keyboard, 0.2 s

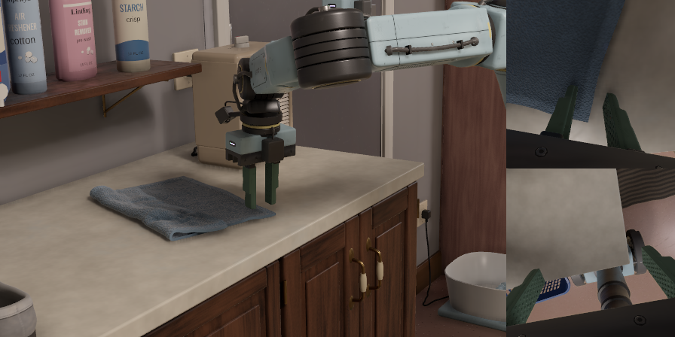R 177 238 1661, 0 100 0, 59 0 80, 110. L -3 430 1366, -4 100 5, 83 1 56, 30. Camera 1294, -1 27 96, 100 4 0

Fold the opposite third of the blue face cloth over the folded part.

L> f6
